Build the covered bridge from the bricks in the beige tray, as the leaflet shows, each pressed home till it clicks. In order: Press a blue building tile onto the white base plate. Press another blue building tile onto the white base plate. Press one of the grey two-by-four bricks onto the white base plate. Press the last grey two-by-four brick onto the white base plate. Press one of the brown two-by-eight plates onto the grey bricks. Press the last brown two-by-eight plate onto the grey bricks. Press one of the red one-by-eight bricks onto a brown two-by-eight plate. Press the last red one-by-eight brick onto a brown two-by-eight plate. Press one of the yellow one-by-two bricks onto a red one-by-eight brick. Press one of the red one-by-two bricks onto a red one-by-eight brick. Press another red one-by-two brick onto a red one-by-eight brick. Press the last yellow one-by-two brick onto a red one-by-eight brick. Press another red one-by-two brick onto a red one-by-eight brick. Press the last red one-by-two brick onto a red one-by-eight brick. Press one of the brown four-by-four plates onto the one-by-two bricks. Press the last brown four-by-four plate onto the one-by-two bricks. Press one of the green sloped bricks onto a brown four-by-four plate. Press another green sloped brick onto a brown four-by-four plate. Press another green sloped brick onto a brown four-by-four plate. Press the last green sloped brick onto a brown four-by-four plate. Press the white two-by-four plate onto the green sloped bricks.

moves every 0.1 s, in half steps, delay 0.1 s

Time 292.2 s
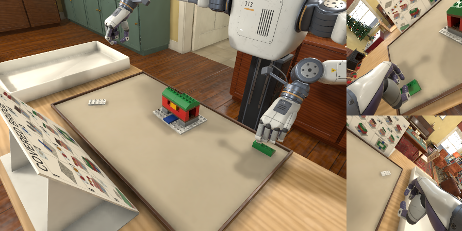C536 R444585487500600500424500435008t517530607i518563608m506544574r490541566l478539559e481546584 L572619382500600500571500571007t517469606i518437608m507456574r490460566l479461559e671556383

hold
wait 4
L500498500
hold
hold
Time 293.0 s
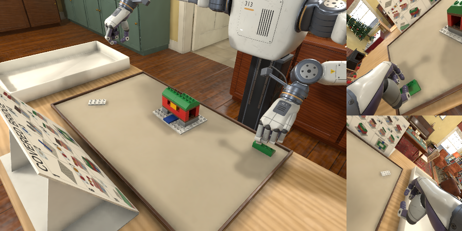C536 R445585487500600500424500435008t517530607i518563608m506544574r490541566l478539559e481546584 L572619381499600500571500571007t517469606i518437608m507456574r490460566l479461559e671556383

hold
L501510501
L501520501
L501526501
L501524501
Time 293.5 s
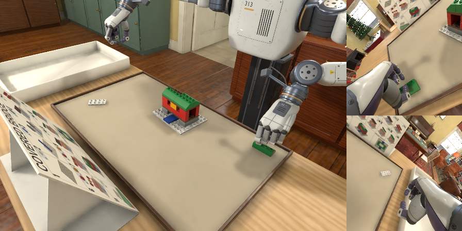C536 R445585487500600500424500435008t517530607i518563608m506544574r490541566l478539559e481546584 L572621382499600500571501571007t517469606i518437608m507456574r490460566l479461559e671557383

L500518503
L499510501e494496497
L500506500
hold
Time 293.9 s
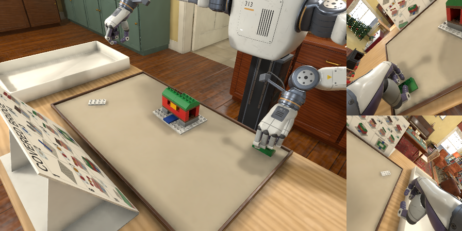C536 R445585487500600500424500435008t517530607i518563608m506544574r490541566l478539559e481546584 L572624382499600500571500571007t517469606i518437608m507456574r490460566l479461559e670557382

hold
L500500500
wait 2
Lt500495500i500505500
hold
Li500505500
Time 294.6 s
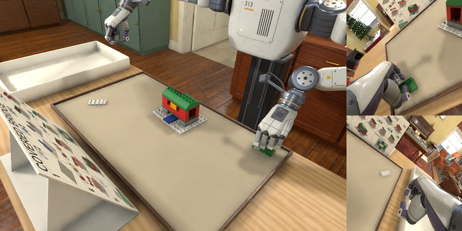C536 R445585487500600500424500435008t517530607i518563608m506544574r490541566l478539559e481546584 L572624382499600500571500571003t517466606i518439608m507456574r490460566l479461559e670557382

Li501505500
Li501505500
Lt500504500i501505500
Lt500501499i500501499
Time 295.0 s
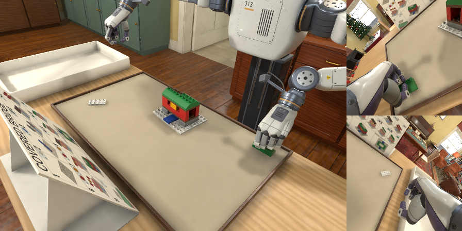C536 R445585487500600500424500435008t517530607i518563608m506544574r490541566l478539559e481546584 L572624382499600500571501571000t517464607i519445609m507456574r490460566l479461559e670557382

Lt500497498i500502498m500500498r500500498l500500499
Lt501494497i501504497m500500497r500500497l501500497
Lt501495498m500500497
Lm500500497r500500497
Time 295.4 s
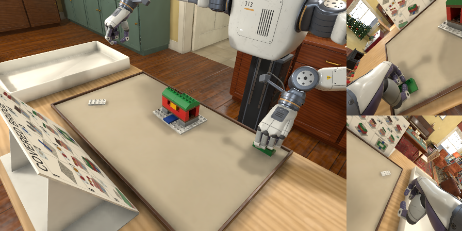C536 R445585487500600500424500435008t517530607i518563608m506544574r490541566l478539559e481546584 L572624382499600500571500571000t518465606i519445608m507456572r490460564l479460557e670557382

Lm500500497r500500497l500500498
Lm500500497l500500498
Lm500500497r500500497l500500498
Lm500500497l500499498
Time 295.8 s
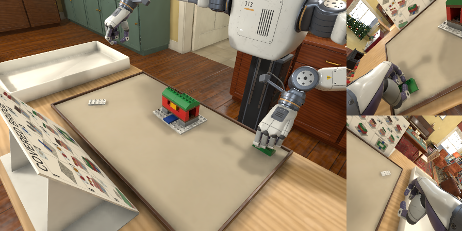C536 R445585487500600500424500435008t517530607i518563608m506544574r490541566l478539559e481546584 L572624382499600500571500571000t518465606i520446608m507456568r490460560l479460555e670557382

L500498500m500500497r500499497l500499498
L500492500
L500484500m500500497l500499498
L500470500m500499498r499499499
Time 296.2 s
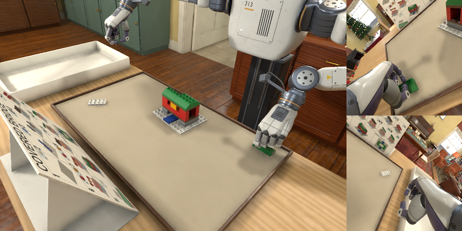C536 R445585487500600500424500435008t517530607i518563608m506544574r490541566l478539559e481546584 L572623382499600500571500571000t518465606i520446608m507456565r491459558l479459552e670557382

L497458503
L482444513
L463438528r500499499
L437442546501502499500
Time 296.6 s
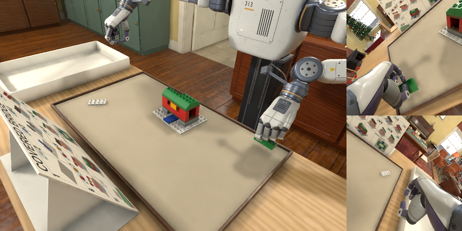C536 R445585487500600500424500435008t517530607i518563608m506544574r490541566l478539559e481546584 L570614383499600500570501571000t518465606i520446608m507455563r490459557l478459551e668555381

L421452558
L412458563e377496463
L410458565499502499500
L413460565
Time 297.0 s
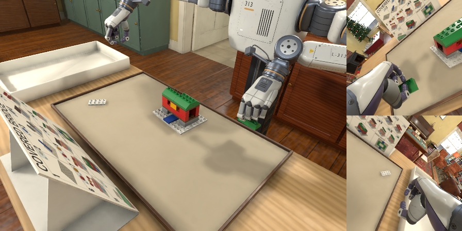C536 R445585487500600500424500435008t517530607i518563608m506544574r490541566l478539559e481546584 L555605395500600500571500570000t518465606i520446608m507455563r490458556l478459551e645555374

L410460568500502500500
L410464568
L407468567500502500500e371488512
L409478569e370486523
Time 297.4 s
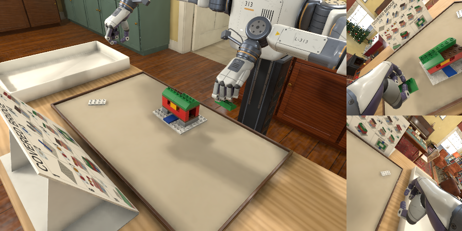C536 R445585487500600500424500435008t517530607i518563608m506544574r490541566l478539559e481546584 L537597408500600500572500570000t518465606i520446608m507455563r490458556l478459551e618554374

Re501502501 L409488569499502501500e378490532
L407496570e380496541
Re501492501 L406492569501502501500
L415498564
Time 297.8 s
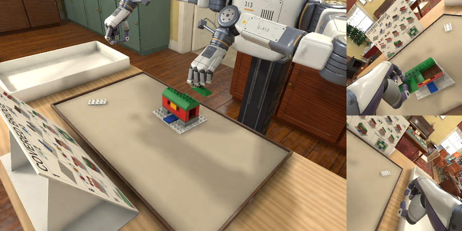C536 R445585487500600500424500435008t517530607i518563608m506544574r490541566l478539559e481547584 L519595422500600500573500569000t518465606i520446608m507455563r490458556l478459551e595552382

R500498500 L423496556
L448512541499502501500
L468518524
L487518509
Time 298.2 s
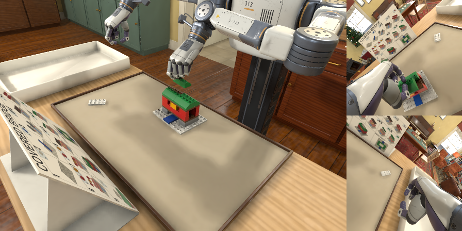C536 R444585488500600500424500435008t517530607i518563608m506544574r490541566l478539559e481546584 L506595432500600500574500568000t518465606i520446608m507455563r490458556l478459551e582552389

L496512501
L500506500
hold
hold
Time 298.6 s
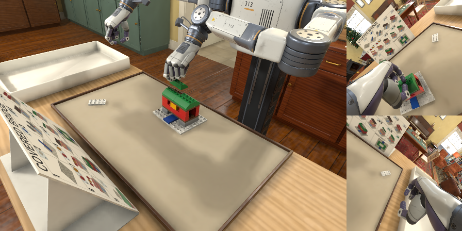C536 R445585487500600500424500435008t517530607i518563608m506544574r490541566l478539559e481546584 L504598432500600500574500568000t518465606i520446608m507455563r490458556l478459551e582553390

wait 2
L501502499
L500506497
L500516497499498499500
L500522500
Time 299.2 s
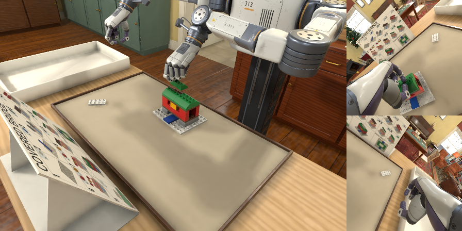C536 R445585487500600500424500435008t517530607i518563608m506544574r490541566l478539559e481546584 L505598432500600500574500568000t518465606i520446608m507455563r490458556l478459551e582554390

L501524501
L500520500
L499514493
L498508486
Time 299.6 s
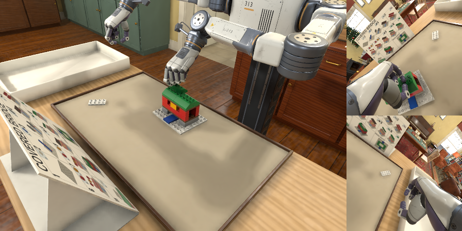C536 R445585487500600500424500435008t517530607i518563608m506544574r490541566l478539559e481546584 L505603432500600499573500568000t518465606i520446608m507455563r490458556l478459551e582556390

L499506484
L499504490
L499506496
L499508499
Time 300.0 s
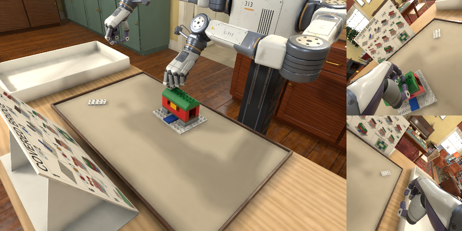C536 R445585487500600500424500435008t517530607i518563608m506544574r490541566l478539559e481546584 L504604430500600499573500568000t518465606i520446608m507455563r490458556l478459551e583556389

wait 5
Lt500498499i500502499
Lt500500499i500501500
Lt500502500i500498500
Lt500504500i500495500
Lt500504501
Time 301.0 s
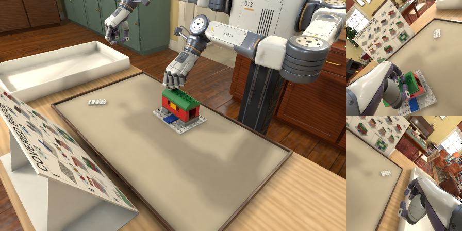C536 R445585487500600500424500435008t517530607i518563608m506544574r490541566l478539559e482546584 L504605429500600499573500568001t518466606i520446607m507455563r490458556l478459551e583557389

Lt500501500
Lt500499500
hold
L500496500
L500490500
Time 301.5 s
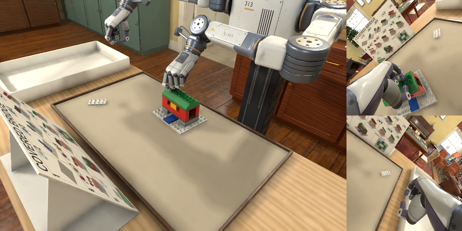C536 R445585487500600500424500435008t517530607i518563608m506544574r490541566l478539559e482546584 L504605430500600499573500568004t518468606i520442607m507455563r490458556l478459551e583557389

L507488505492502510500i499497501m500500501r500500501l500500501
L521496511479506524500m500501505r500500503l500500503
L533506516467508538500m500502507r500501504l500501503
L539512519462508545500m500501507r500502507l501502505e509510495
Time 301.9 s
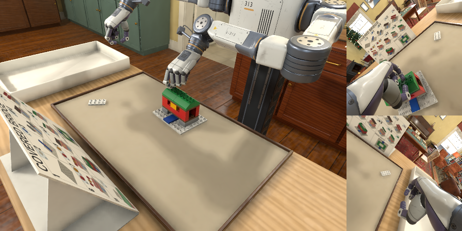C536 R444585487500600500424500435008t517530607i518563608m506544574r490541566l478539559e481546584 L506603430490599490574514566005t518468606i519439608m507456566r490458558l478459553e585557388

L530514516471506537500m500500506r500501505l500501503
L515516511485504519500r500501504l500500503
L503522503r500500502l500500502
L500528500r500500502
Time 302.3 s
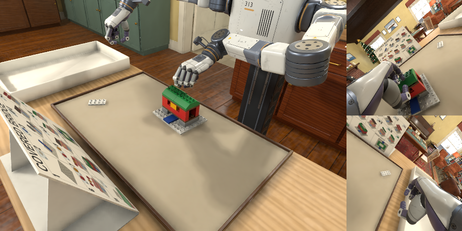C536 R445585487500600500424500435008t517530607i518563608m506544574r490541566l478539559e481546584 L510606432470592475571539559005t518468606i519439608m507457573r490460564l478460557e585560388

L500530500
L500532497i499499501l501500501
L499532496
L497532494i499498503
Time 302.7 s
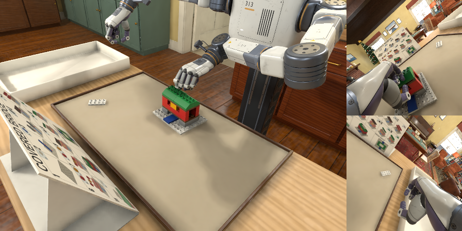C536 R445585488499600500424500435008t517530607i518563608m506544574r490541566l478539559e482546584 L511608433468591475570541558004t518468606i519440605m507456574r490460566l479460559e585562389

Li499498504l500501501
L498526491i499498505m499500501
hold
Li498497506
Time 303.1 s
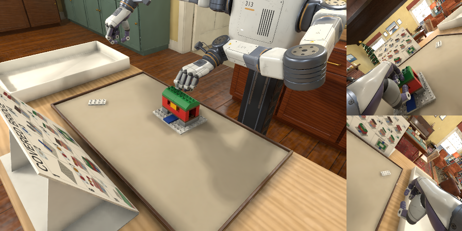C536 R445585488499600500424500435008t517530607i518563608m506544574r490541566l478539559e481546584 L511609433467591474570542558004t518468606i518440605m506457574r490460566l479461560e585562389

hold
L498524491i498496506
L499510496i498496506e497492500
L501496499i498495506
L500484500
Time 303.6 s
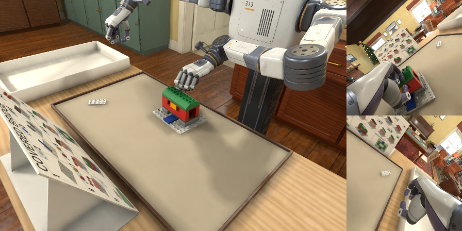C536 R445585488500600500424500435008t517530607i518563608m506544574r490541566l478539559e481546584 L511609434468591475570541558004t518468606i518440608m506457574r490460566l479461560e585561389

L497476497
L492478491i500499500
L488492484i501502497
L488512487i501503496
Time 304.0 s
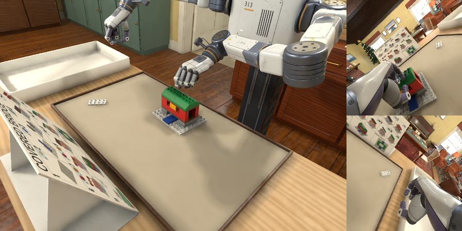C536 R445585487500600500424500435008t517530607i518563608m506544574r490541566l478539559e481546584 L510605433470592475571539559006t518468606i517436612m506456574r490460566l479461560e585559388

L493530493
L499534499e498512504
L501534501
L500536500
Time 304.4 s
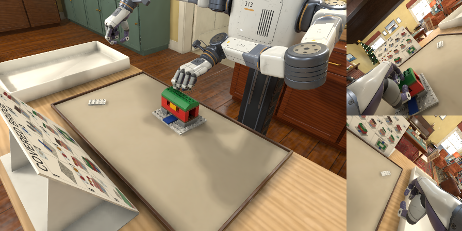C536 R445585488500600500424500435008t517530607i518563608m506544574r490541566l478539559e481546584 L509608431468591475570541559006t518468606i518438606m506456574r490460566l479461560e585560388

L499538499i500502503
hold
L500536497i500502505
Li500503506
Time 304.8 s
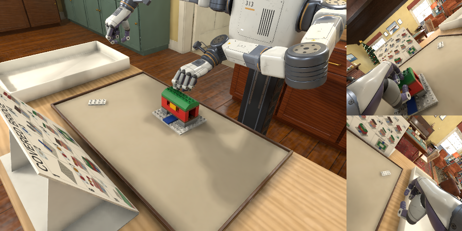C536 R445585488499600500424500435008t517530607i518563608m506544574r490541566l478539559e482546584 L509608432467591474569542559006t518468606i518437604m506456574r490460566l479461560e585561388

Li499503506
Li499503507
L497536497
L500522497i500503506
L501504499i500503506
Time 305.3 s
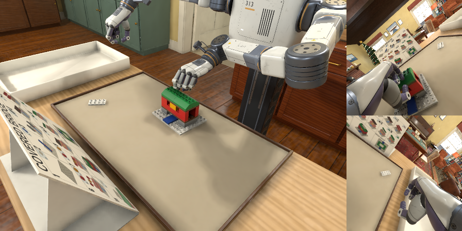C536 R445585488499600500424499435008t517530607i518563608m506544574r490541566l478539559e482546584 L509608432466591474569542559005t518468606i518438607m506457574r490460566l479461560e585561388

L500494497i500503505
L496484496
L497474497505500493500i499498501e500478497
L499466499509500489500i499498499e500472497
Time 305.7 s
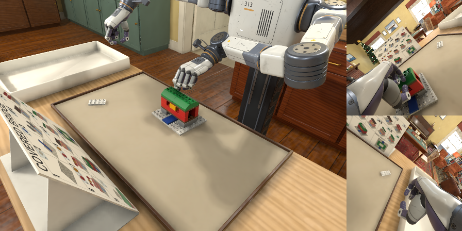C536 R444585487500600500424500435008t517530607i518563608m506544574r490541566l478539559e481546584 L509606432470592475571539559004t518468606i518441613m506457574r490460566l479461560e586559388

L499466499512500484500i500498497e503474494
L497470497514500482500i500499496e505476493
L497478497512500486500i500499497
hold
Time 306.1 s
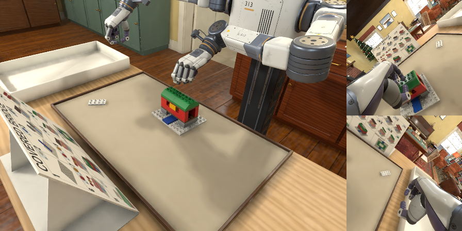C536 R445585487500600500424500435008t517530607i518563608m506544574r490541566l478539559e481547584 L509600432479596483574527562004t518468606i518440609m506456574r490460566l479461560e586554387

L500496500503500497500
hold
hold
hold
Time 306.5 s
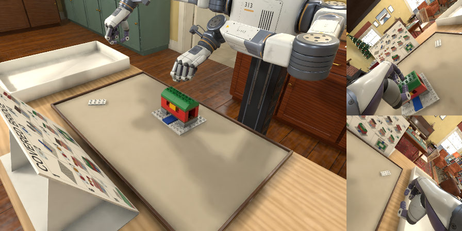C536 R445585487500600500424500435008t517530607i518563608m506544574r490541566l478539559e481547584 L509599432481597485575524562005t518468606i518439608m506456574r490460566l479461560e586554387

hold
hold
hold
L500502500
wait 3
R494510484500496500500t500498499i499502500 L514492485
R488522465500488500500 L527484470
R482536444500474500500t500499500i500502500 L542472448502500496500
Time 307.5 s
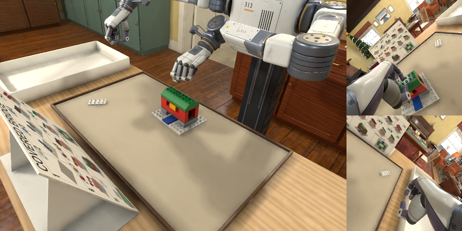C536 R444586486500600500425500434009t517529606i518564608m506544574r490541566l478539559e480547582 L511598430482597485575524562005t518468606i518439608m506456574r490460566l479461560e590553385

R477542429500462500500 L553466433503500494500e581472459
R470552419500452500500 L564464421505500493500e604472454
R469556412500448500500 L571468414507500493500e617474459
R466560409499446501500 L575478410507500493500e628486466
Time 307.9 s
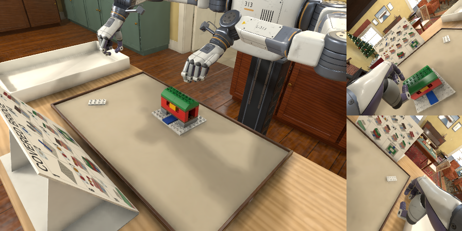C536 R439595472500600501445501416010t517529607i518565608m506544574r490541566l478539559e474548569 L522592417485598487575520563005t518468606i518439608m506456574r490460566l479461560e609548376

R468558408499446501500 L574482409506500492500
R466558409499446501500 L574486409506500492500
R466558409499446499500 L576490408506500492500
R469556418500450500500 L576492408507500493500e624490506
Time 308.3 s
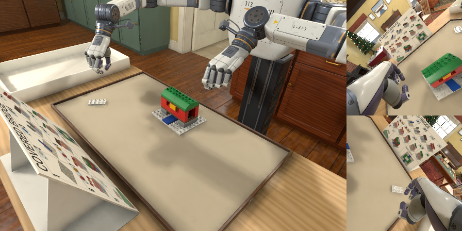C536 R432607454500600500479500402010t517529607i518565608m506544574r490541566l478539559e468554549 L537588399490599492576513563005t518468606i518439608m506456574r490460566l479461560e634547373

R475552431499456501500 L576494408506500492500
R484546455499466501500 L576492408506500492500
R491540478499478501500 L577492409506500492500
R497526494499488501500 L577490409507500493500
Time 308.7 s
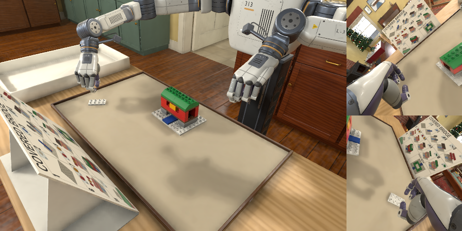C536 R428617442501600500507500400010t517529607i518565608m506544574r490541566l478539559e469561532 L552587381495600496577506564005t518468606i518439608m506456574r490460566l479461560e656546376

R500514500 L572492413507500493500
R500504500 L559494431
L541496450502500496500
L520500474
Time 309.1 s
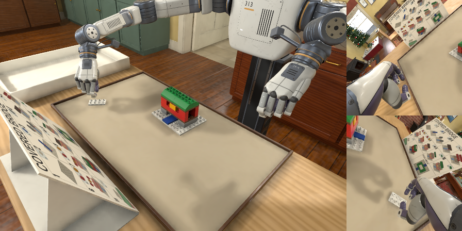C536 R428619441500600500510500401010t517529607i518565608m506544574r490541566l478539559e469562531 L565585366499600500577501564005t518468606i518439608m506456574r490460566l479461560e668547381

hold
L500500500
hold
hold
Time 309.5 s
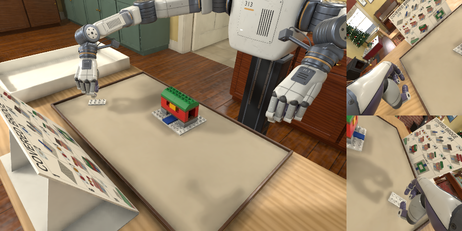C536 R428619441500600500510500401010t517529607i518565608m506544574r490541566l478539559e469562531 L567585363500600500577500564005t518468606i518439608m506456574r490460566l479461560e669547381

hold
R500516500
R500530500
R500538500
R500534500
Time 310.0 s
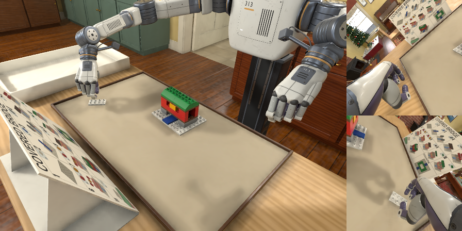C536 R428623441500600500510500401010t517529607i518565608m506544574r490541566l478539559e469564530 L567585363500600500577500564005t518468606i518439608m506456574r490460566l479461560e669547381

R500526500
R500516500
R501508499
R501504499
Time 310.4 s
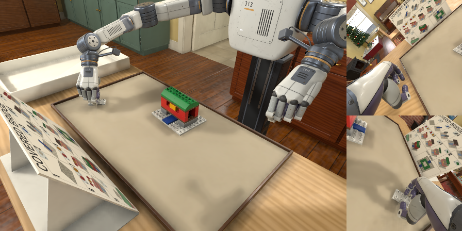C536 R428627441500600500510500401010t517529607i518565608m506544574r490541566l478539559e470566529 L567585363500600500577500564005t518468606i518439608m506456574r490460566l479461560e669547381

hold
hold
Rt500505500i500495501
hold
Ri500495500
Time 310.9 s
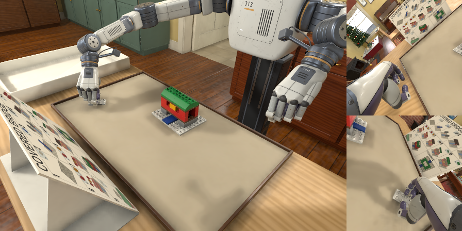C536 R428628441500600500510500401007t517531607i518563608m506544574r490541566l478539559e470566529 L567585364500600500577500564005t518468606i518439608m506456574r490460566l479461560e669547381

Rt500500499i500499499
Rt501503497i501496497m500500498r500500498l501500499
Rt501505497i501495497m500500497r500500497l501500497
Rm500500497
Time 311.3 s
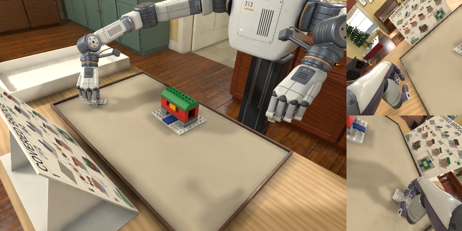C536 R428628441500600500510500401007t517530607i518562608m506544572r490541564l479539558e470566529 L567585363500600500577500564005t518468606i518439608m506456574r490460566l479461560e669547381

Rt501504499i501496499m500500497r500500497
Rt500502499i500498499m500500497r500500497l500500498
Rm500500497
Rr500501498l500501498
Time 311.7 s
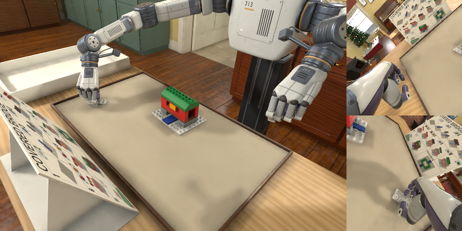C536 R428628441500600500510500401007t517531607i518562608m507544568r490541561l479540555e470566529 L567585364500600500577500564005t518468606i518439608m506456574r490460566l479461560e669547381

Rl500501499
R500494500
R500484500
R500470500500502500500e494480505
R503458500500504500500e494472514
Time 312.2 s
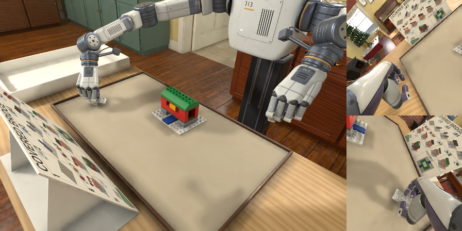C536 R428625441500600500510500400007t517531607i518562608m507544568r490541560l479541554e470565530 L567585363500600500577500564005t518468606i518439608m506456574r490460566l479461560e669547381

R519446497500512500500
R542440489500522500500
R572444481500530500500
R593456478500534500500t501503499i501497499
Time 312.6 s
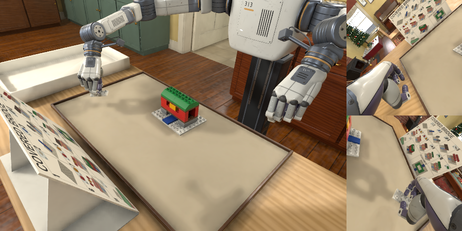C536 R435614439500600500497500400007t517531607i518562608m507544568r490541560l479541554e468557537 L567585364500600500577500564005t518468606i518439608m506456574r490460566l479461560e669547381

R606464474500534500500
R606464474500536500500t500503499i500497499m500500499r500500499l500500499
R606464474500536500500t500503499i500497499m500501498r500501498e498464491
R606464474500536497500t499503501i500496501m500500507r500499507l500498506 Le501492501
